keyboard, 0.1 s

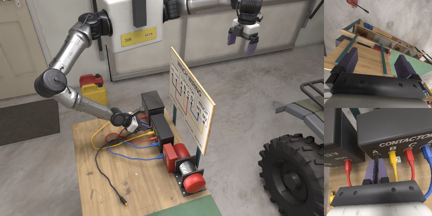R -76 960 917, 74 62 24, 31 0 -95, 8. L 332 518 957, -1 100 -4, 55 -3 -83, 94. Base. Camera 1026, 1 67 74, 100 -1 0

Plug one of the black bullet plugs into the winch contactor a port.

R> z18
